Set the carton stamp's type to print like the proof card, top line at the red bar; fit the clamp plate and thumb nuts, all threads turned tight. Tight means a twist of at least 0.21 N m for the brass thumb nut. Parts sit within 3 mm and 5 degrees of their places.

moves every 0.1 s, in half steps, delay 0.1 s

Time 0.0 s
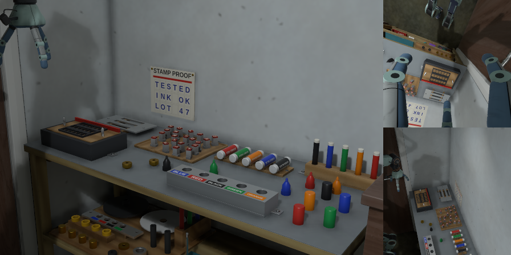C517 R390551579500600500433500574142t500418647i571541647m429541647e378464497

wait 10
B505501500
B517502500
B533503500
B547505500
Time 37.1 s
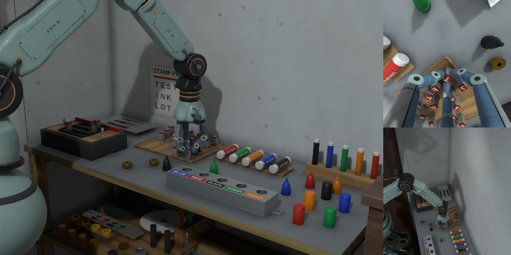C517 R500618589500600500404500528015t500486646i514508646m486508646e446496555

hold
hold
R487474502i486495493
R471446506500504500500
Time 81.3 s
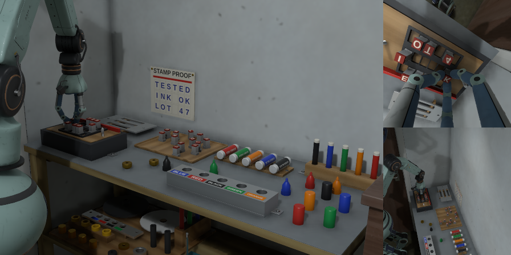C517 R406606623497600500422498562014t500486646i513508646m486508646e404480564

Rt500497500i503502500m497502500
Rt500496500i504502500m497502500
hold
Rt500497500
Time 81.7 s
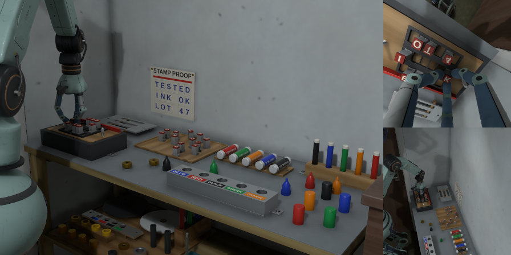C517 R406606623497600500422498562021t500483646i517510647m483510647e404480564

Rt500498500
Rt500498501
hold
R500498500t500499500
R500490500
R500480500
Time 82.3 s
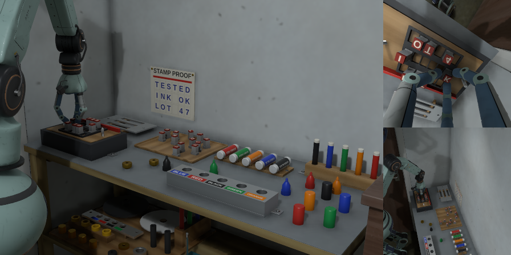C517 R406605623497600500422498562025t500479647i518511647m482510647e404480564

R500474500
R507474500500504500500
R524484503500516500500
R548494505498530499500
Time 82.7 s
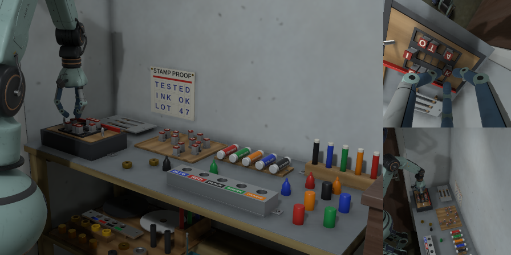C517 R407600623497600501424497564025t500479646i518511647m482510647e404478561

R574500509498548499500
R596502511501564498500
R616500513501576498500
R632500513501586498500
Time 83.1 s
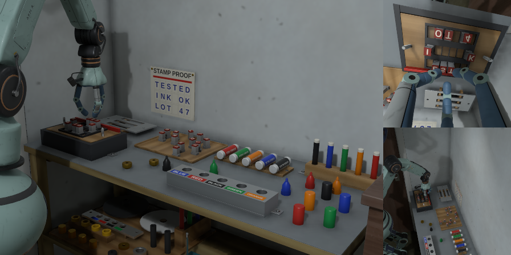C517 R425600625498600501455498589025t500479646i518511647m482510647e409479561

R642502515499594497500
R651500515501600498500
R650500517502600497500
R651500515502600497500
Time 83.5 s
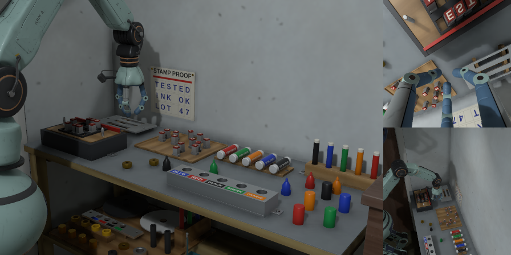C517 R456600628499600502525498597025t500479646i518511647m482510647e421486565

R642502515503594499500
R631504515503588499500
R616506513504576498500
R601516511504566498500
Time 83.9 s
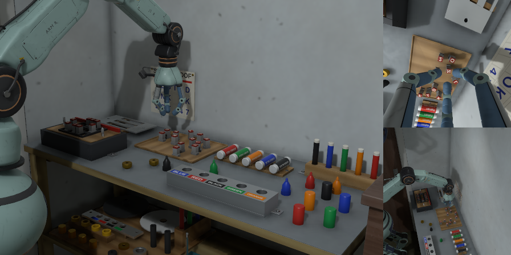C517 R486600631501600503581497559025t500479646i518511647m482510647e435497569

R575538507503550499500
R550552506501534498500
R525550505501518498500
R508538502
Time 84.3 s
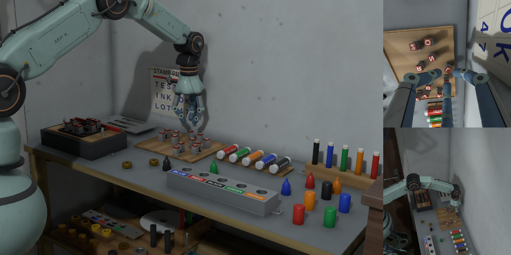C517 R501608633502600503596497529025t500479646i518511647m482510647e444510572

R500520500
hold
hold
R496502500
R493506500
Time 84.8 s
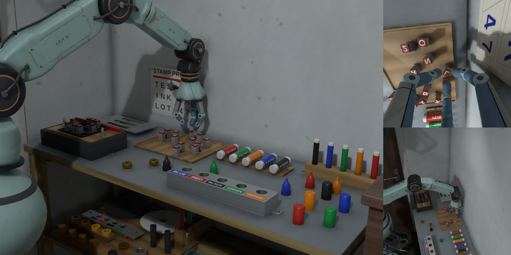C517 R501612633503600504596496528025t500479646i518511647m482510647e445513573

R495512501
R499518502
R500522500
R500520500
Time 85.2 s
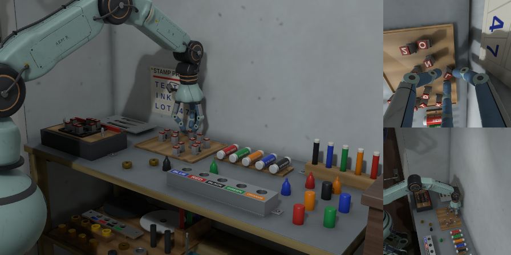C517 R500615633503600504596496528025t500479646i518511647m482510647e445514574

R500514500
R500508500
R504504500
R507500500
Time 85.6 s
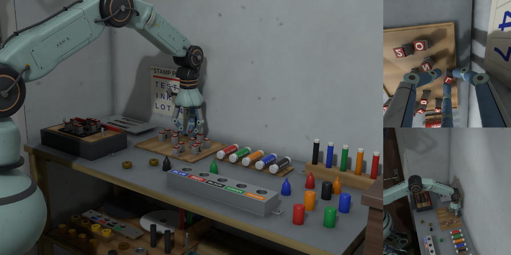C517 R500618633503600504596496528025t500479646i518511647m482510647e446515575

hold
hold
Rt500504500i495497500m505497500
hold
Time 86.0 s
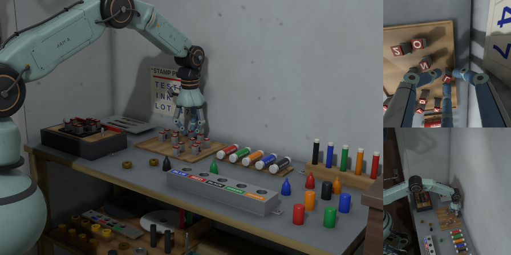C517 R501618633503600504596496528025t500479646i518511647m482510647e446516574

Rt500504501i495497500m505497500
Rt500504500
Rt500505500i499500499m501500499
Rt500502499i497499498m503499498
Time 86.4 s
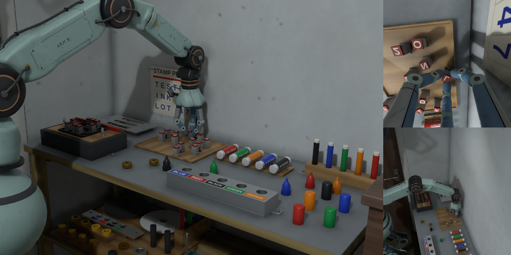C517 R501618633503600504596496528017t500484647i515508648m486508647e446516574

Rt500505498i491495496m509495496
Rt500508496i486492493m514492493
Rt500510494i484491491m516491491
Rm515492492
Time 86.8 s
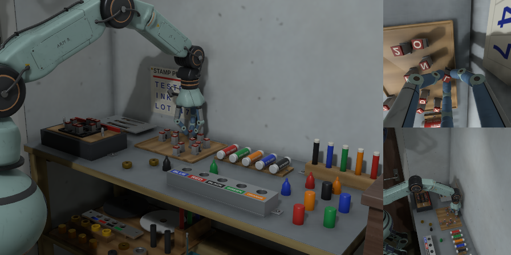C517 R501618633503600504596496528014t500485647i514507647m487507647e446516574

Rt500510495
hold
Rm515493492
R498496499500498500500
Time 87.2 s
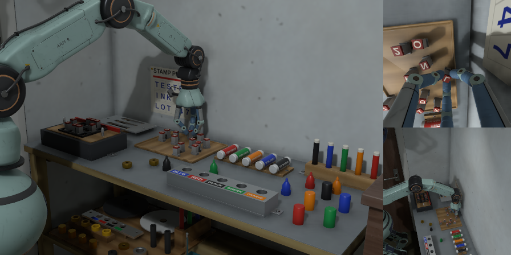C517 R501618633503600504596496528013t500486646i514507647m487507646e446516574

R487474495500490500500
R471448490500478500500
R447422480500460500500
R424408471499444502500
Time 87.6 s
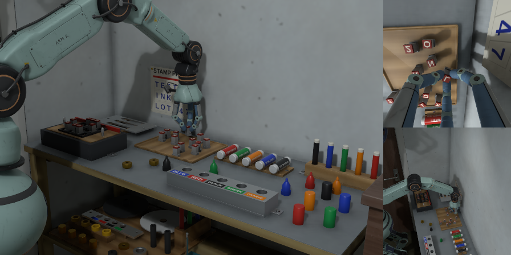C517 R498612632503600504593496536013t500486646i514507647m487507646e444510573

R403426463499430502500i484493492
R386454458499418502500
R374480453499408502500
R366494451501402503500
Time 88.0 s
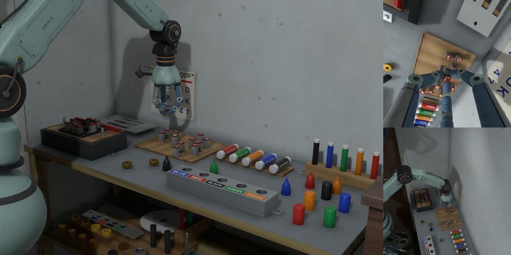C517 R478597624500600505564496577013t500486646i514507647m487507646e431490563

R361498448502398504500
R361500448503398502500
R369500450503404502500
R379500454503410502500
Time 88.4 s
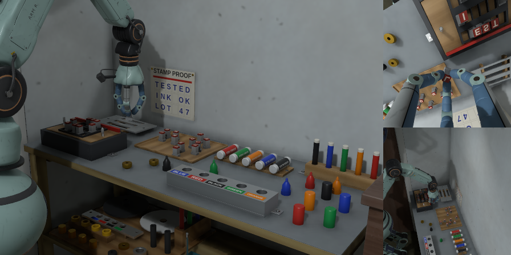C517 R448596613496600506495494600013t500486646i514507647m487507646e418477553

R390500458505420503500
R408500466505434503500
R431504475503448502500
R454508484502466501500
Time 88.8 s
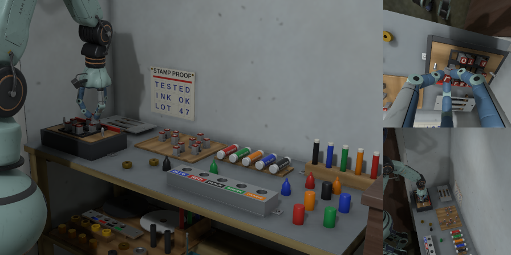C517 R425596604492600506440490579013t500486646i514507647m487507646e409471545

R476518493502484501500
R493528496499494502500
R500530500
R502524501i484494492m515494492
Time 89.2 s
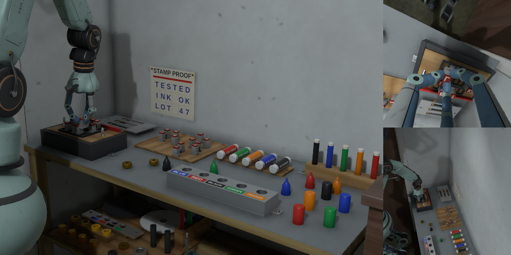C517 R418600602491599506428490568013t500486646i514507647m487507646e408471546

R500514500
hold
hold
hold
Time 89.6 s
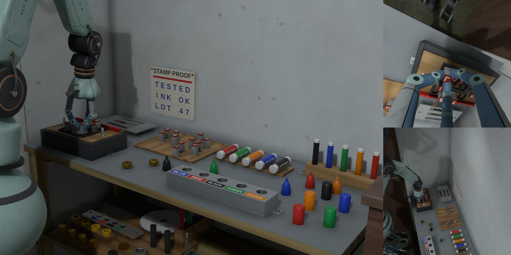C517 R418603602491599505428490568013t500486646i514508647m487507646e409472548

hold
R502500501499502502500
R502502501
R500504500
R500506500
